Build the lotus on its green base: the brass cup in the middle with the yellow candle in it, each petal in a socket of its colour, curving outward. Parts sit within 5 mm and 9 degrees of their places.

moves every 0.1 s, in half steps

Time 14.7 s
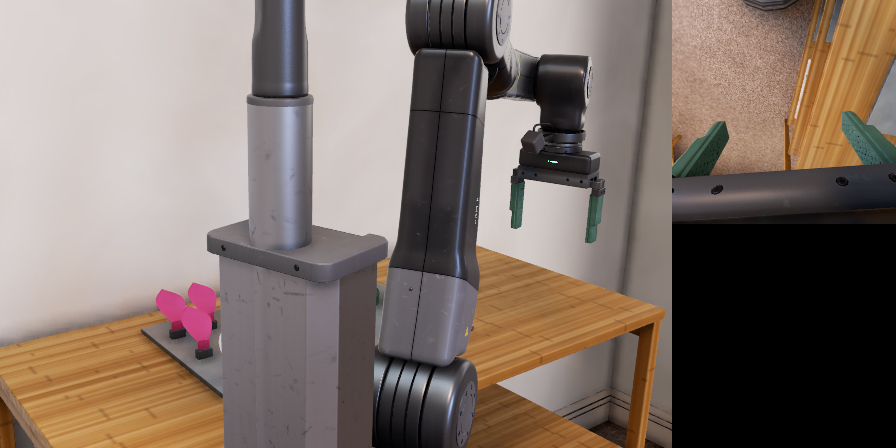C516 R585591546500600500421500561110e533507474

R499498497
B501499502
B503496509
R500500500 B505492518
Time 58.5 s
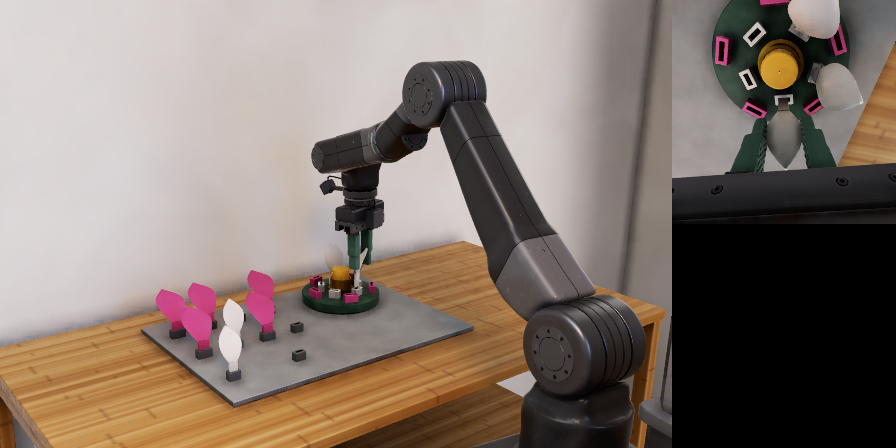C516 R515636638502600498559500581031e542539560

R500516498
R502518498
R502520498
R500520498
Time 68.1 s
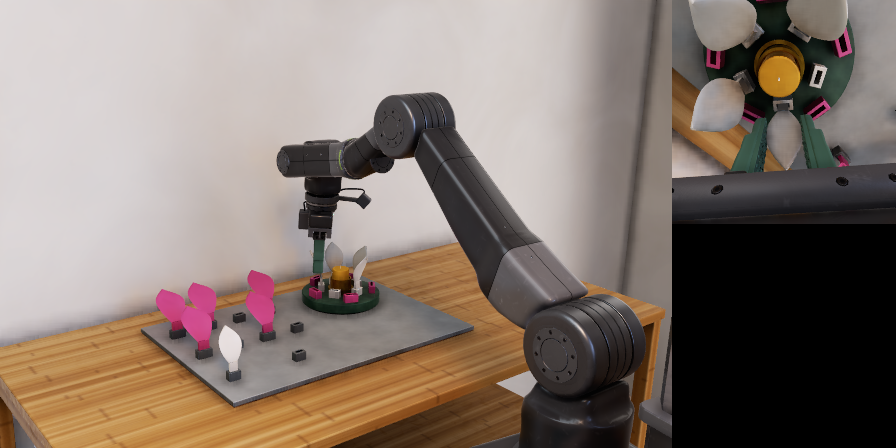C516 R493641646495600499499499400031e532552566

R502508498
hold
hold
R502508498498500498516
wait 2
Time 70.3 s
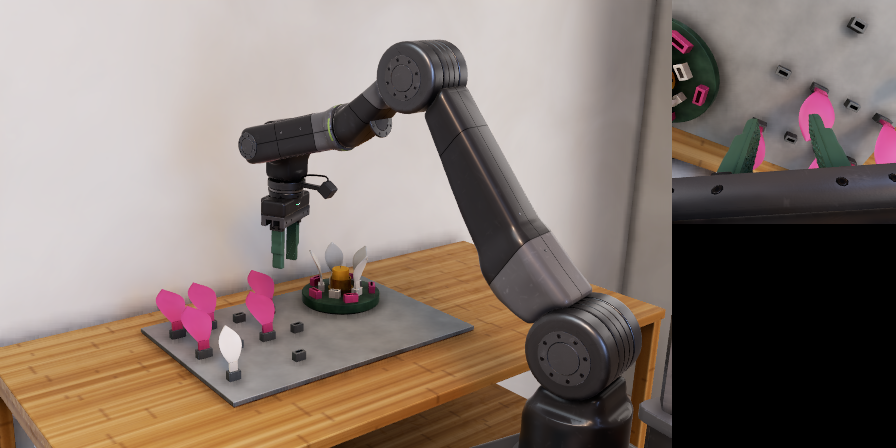C516 R477625605498600501458500409047e531529537

R460500388498534498500
R460502388498532498500
R458506388498532500500
R458512390498532500500
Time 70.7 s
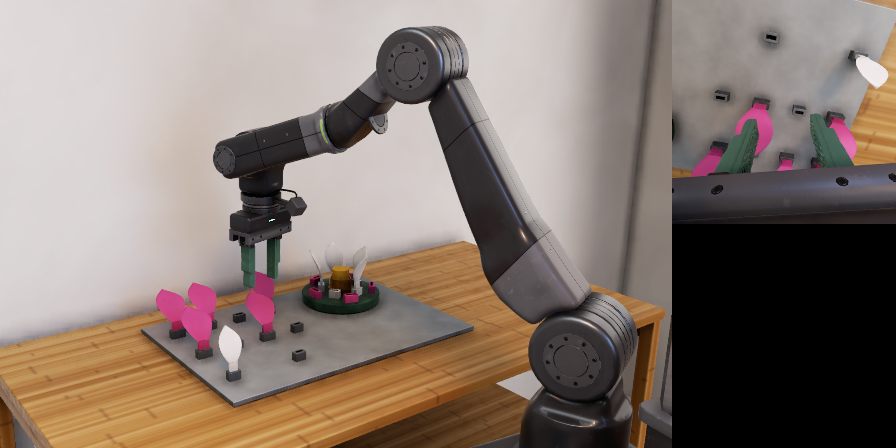C516 R468625580499600501437500422050e530525525

R461520391498532498500
R463530399498530500500
R471544415500526500500
R482548444500518500500
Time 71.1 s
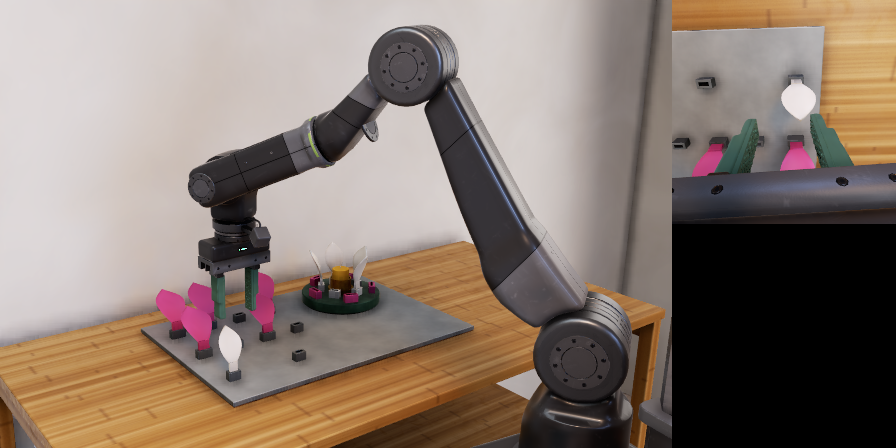C516 R459632559500600501422500438050e525525516

R493542473
R499526494
R502510498
hold
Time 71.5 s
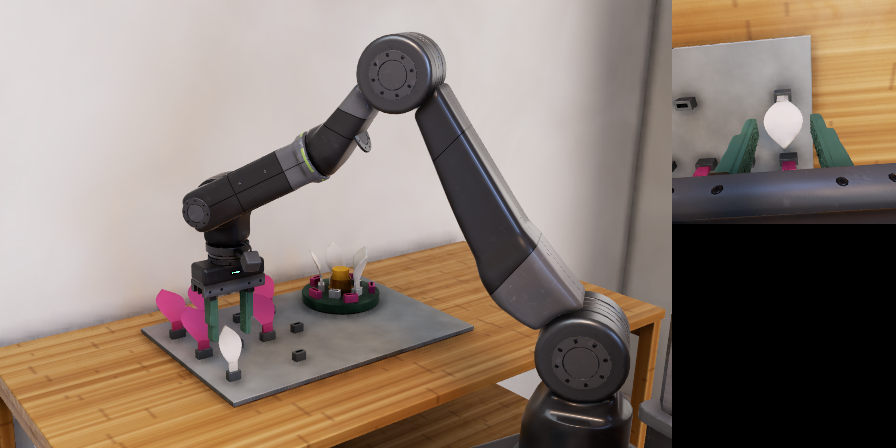C516 R458639556500600500419500441050e522527515

hold
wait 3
R504498502
hold
hold
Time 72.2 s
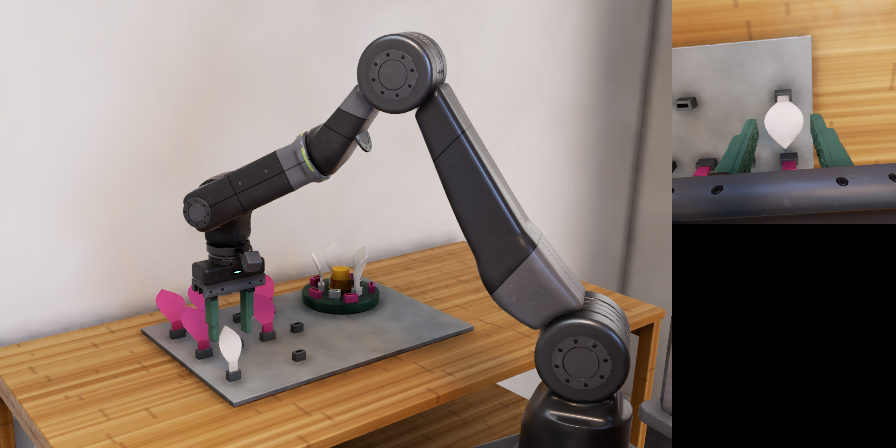C516 R458639556500600500420500441050e522527515

hold
R502516500
R502534502
R502536502
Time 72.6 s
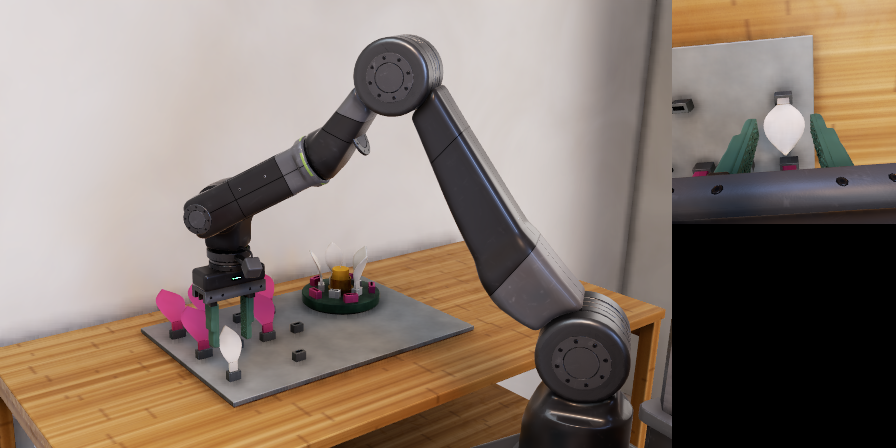C516 R458643556500600500420500441050e521528516

R502524500500500500478
R502512498
hold
hold
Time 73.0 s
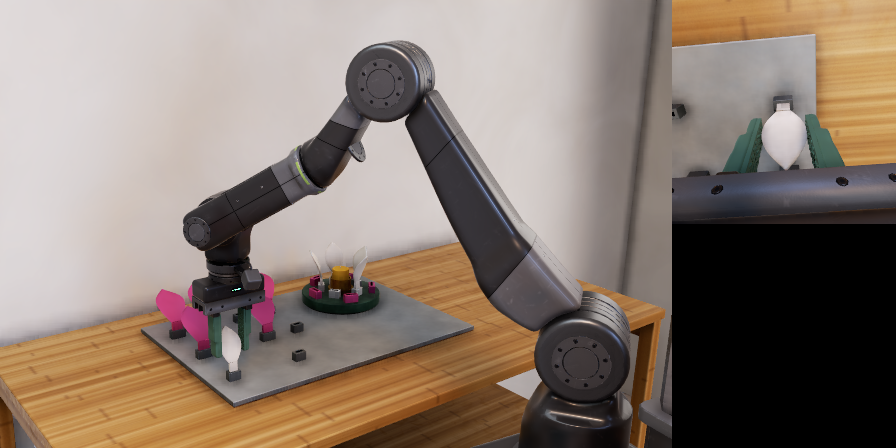C516 R458646556500600500420500441038e519529516

hold
hold
R502496500
R502482500
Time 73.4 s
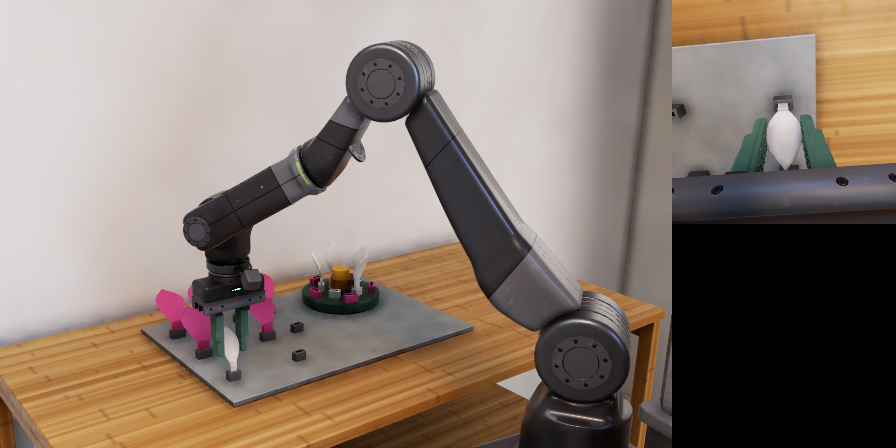C516 R458646556500600500420500441031e519529516

R504464502
R509446511500492500500
R517436524500480500500
R531440549500460500500
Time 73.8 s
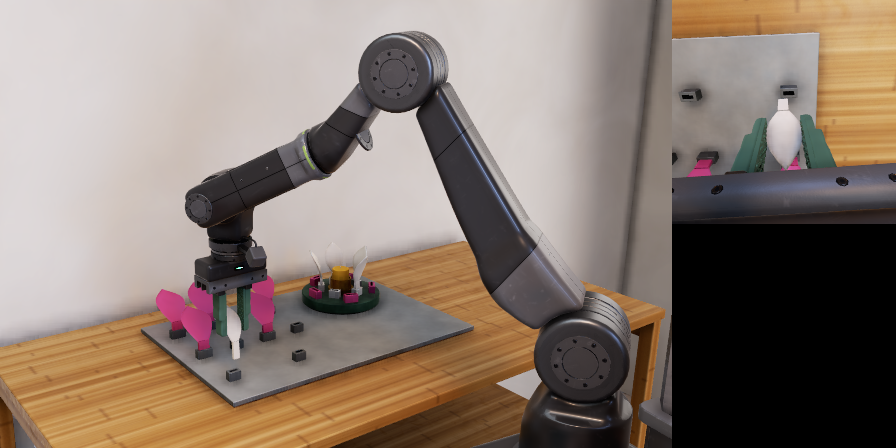C516 R459636559500600500424500435031e524526516

R544450576500440502500
R554464595500424502500
R559474604502416502500
R562484608502412500500
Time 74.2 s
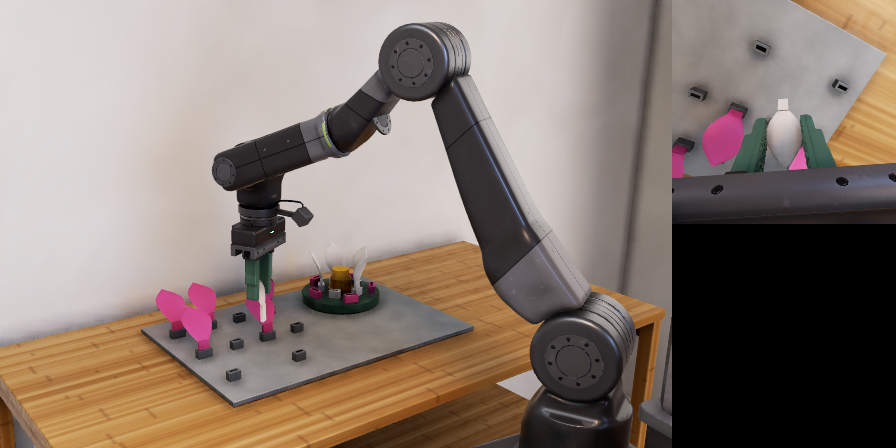C516 R468628575499600500460499409031e531523524

R562490610502412502500
R564496610500412502500
R564498610500410502500
R564502610502410502500
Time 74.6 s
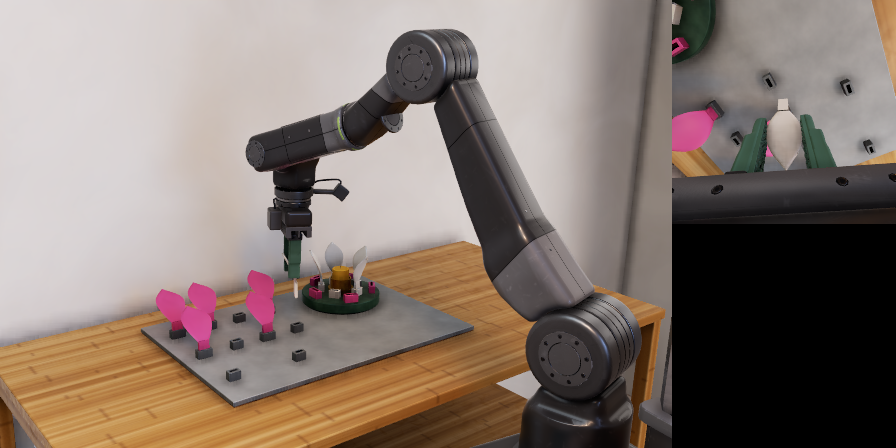C516 R483627602498600498532499405031e535527537

R563504608502410502500
R561508604500412500500
R556512599500418500500
R549518583500432502500
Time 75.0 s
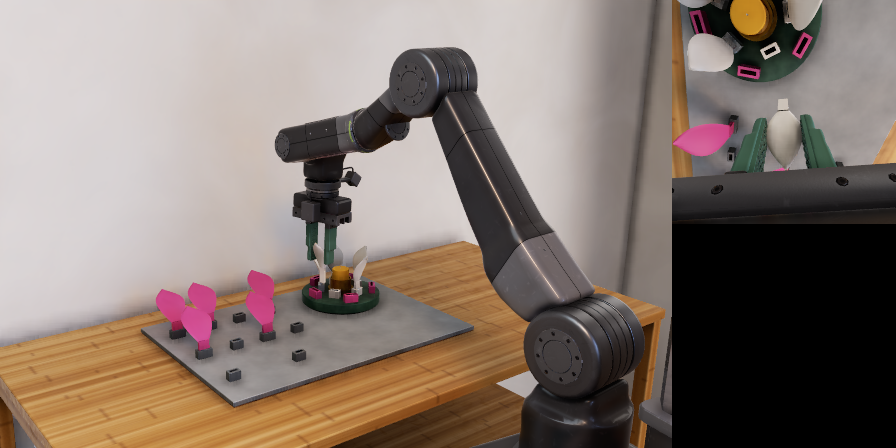C516 R496629625498600496582499443031e537534551

R539520562500446502500
R524524538502466500500
R510524517502484500500
R502516504
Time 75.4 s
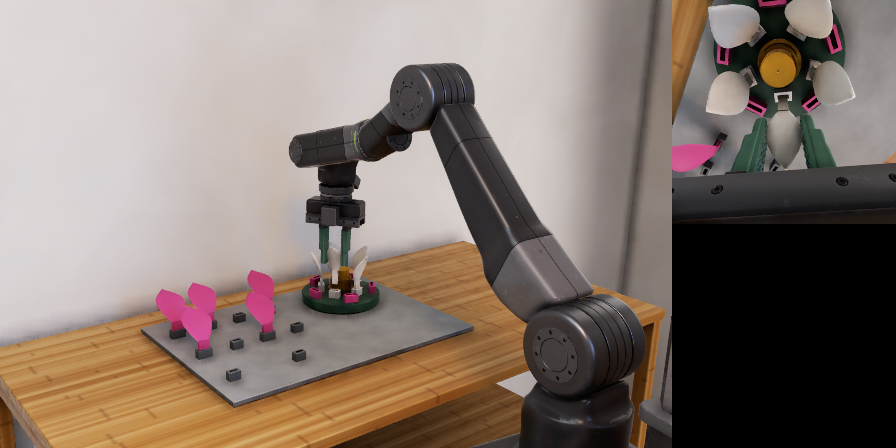C516 R501634635499600496595500468031e538540558

hold
R502498498
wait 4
R500498498
hold
hold
hold
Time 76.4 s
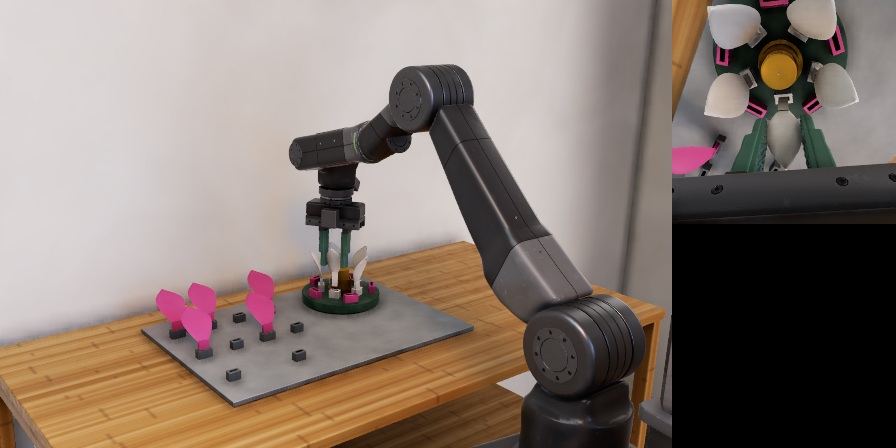C516 R501635635499600496595500468031e537540558

R502504498500498500500
R502508496498498500500
R500512496
R500512498
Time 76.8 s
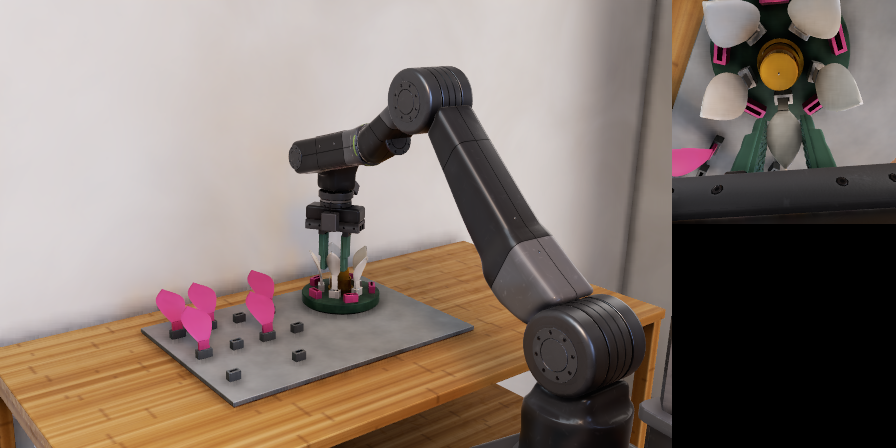C516 R501637634499600495595500469031e537541559

R502516498
R502518498
R502520498
R502520498
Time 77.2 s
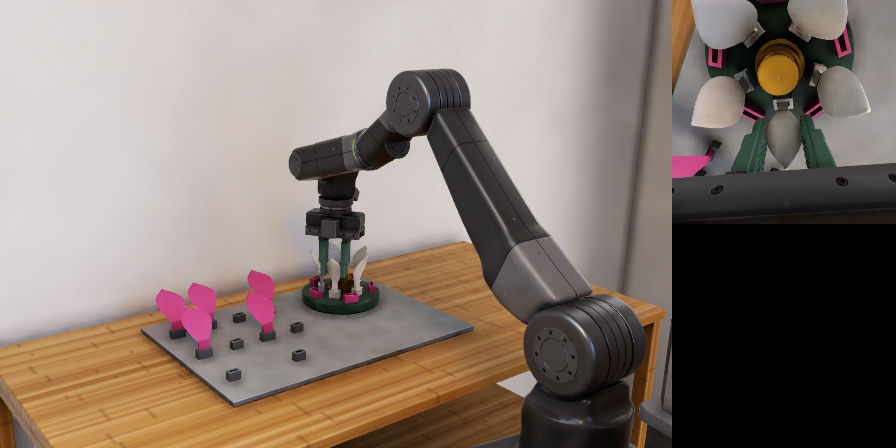C516 R501640634499600496595500469031e536542560

R502514498
hold
hold
R502508500500500500516
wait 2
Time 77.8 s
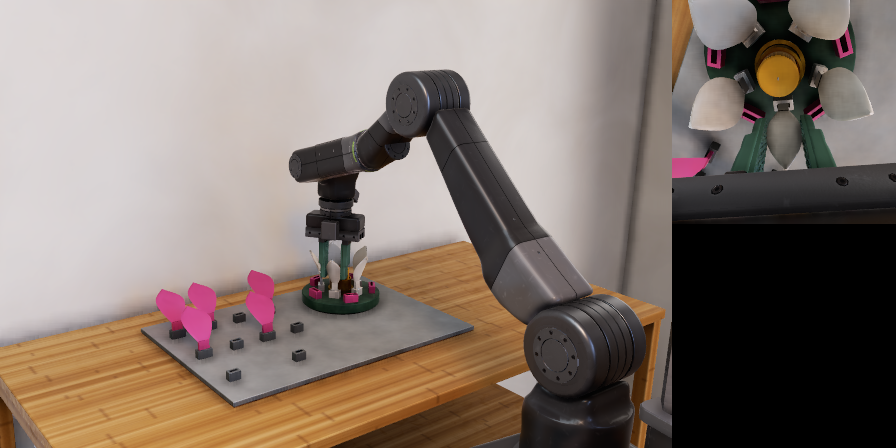C516 R501641634499600496595500469031e536542560

hold
hold
hold
R500488498
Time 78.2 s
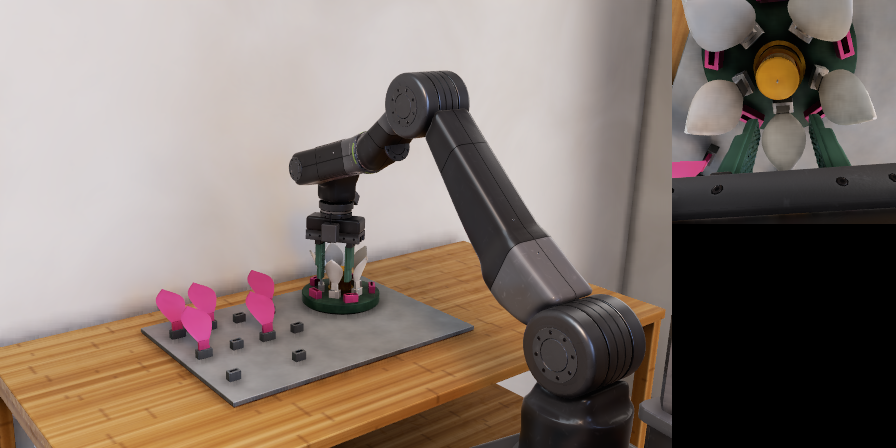C516 R501642634499600496595500469047e536543560

R500476498
R498456498500504502500
R494438499500512502500
R483436496500532500500
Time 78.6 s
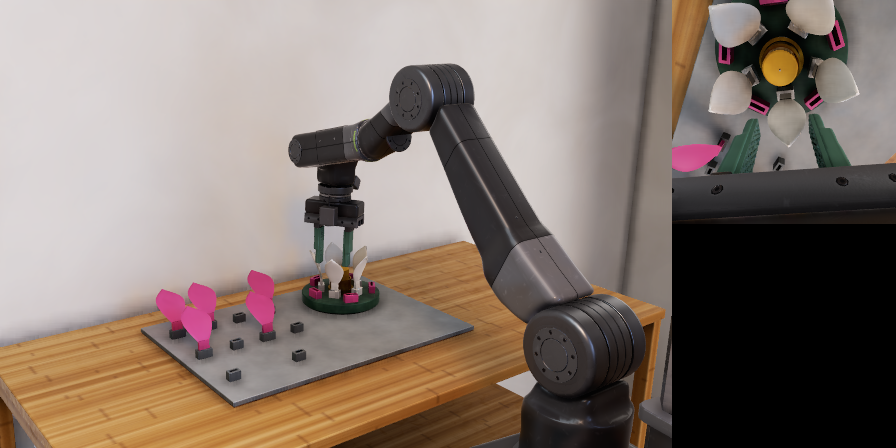C516 R500632634498600496593501462047e537540558

R469442495502556498500
R457454494502574498500
R451468495500584500500
R449482495500588500515
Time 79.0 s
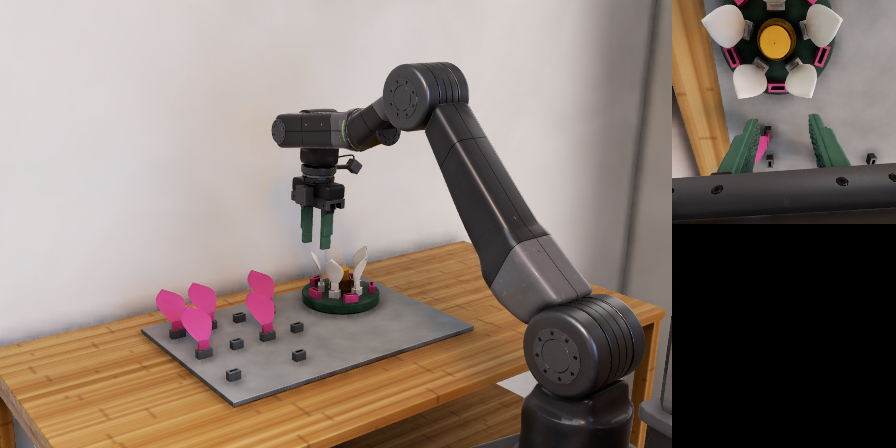C516 R491623633497600498558500419047e535539555

R449490493500590498500
R449494491500590498500
R451498493502590498500
R451504495500592498500
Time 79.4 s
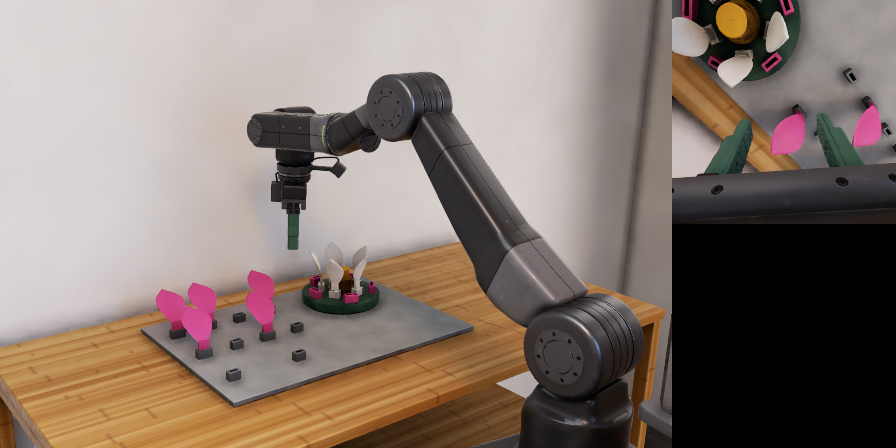C516 R481622632498600500503500400062e529543555

R451508495500592498500
R451518493500590498500
R453526493500586500500
R459540494500576500500
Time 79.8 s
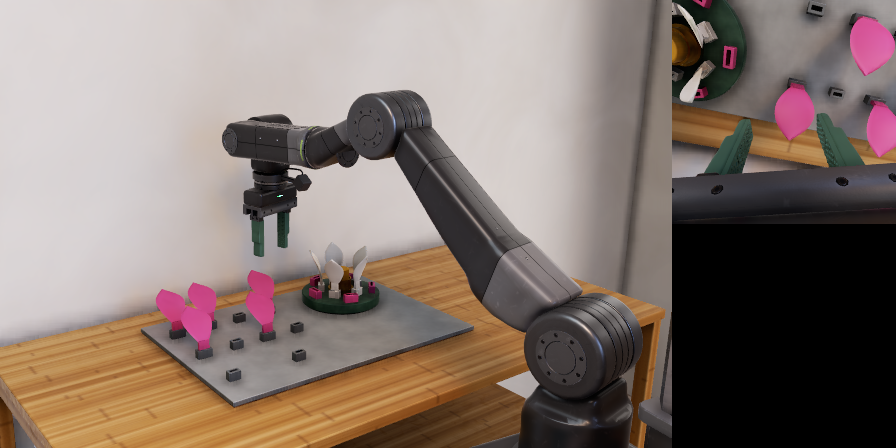C516 R469627631500600501435500424062e522550556

R469554495498558500500
R481554496498536500500
R494542499500516502500
R500526498
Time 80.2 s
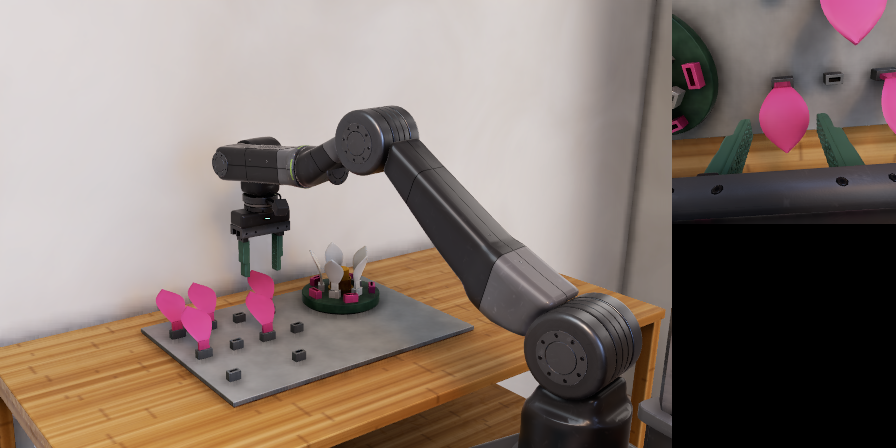C516 R465638631500600500419500441062e517556557

hold
R502500500500500500500
hold
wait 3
R504498500
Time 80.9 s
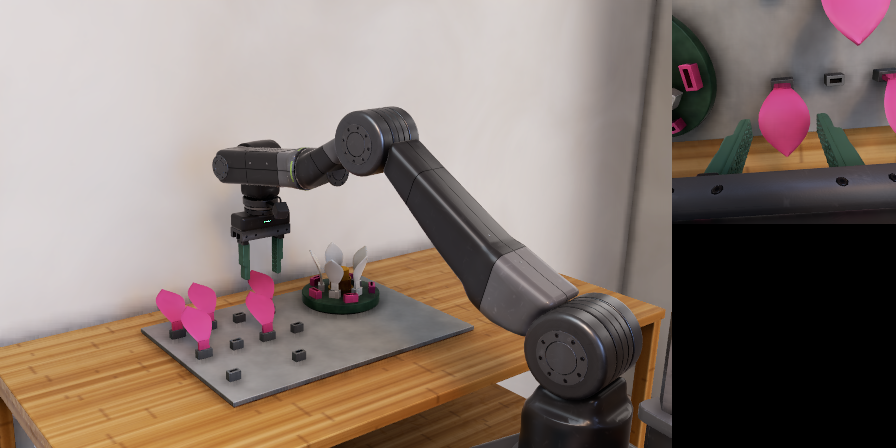C516 R465639631500600500419500441062e517557557

hold
hold
hold
R504516498
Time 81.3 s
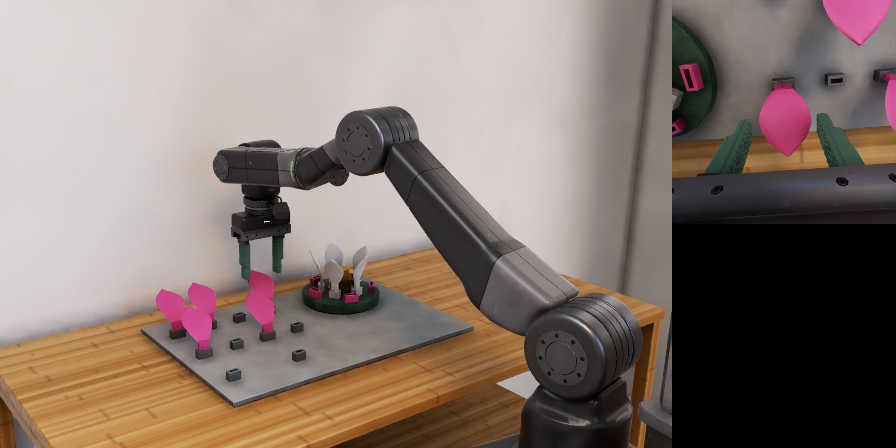C516 R465639631500600500419500441062e517557557

R504534496
R502536496
R502526498500500500478
R502512498
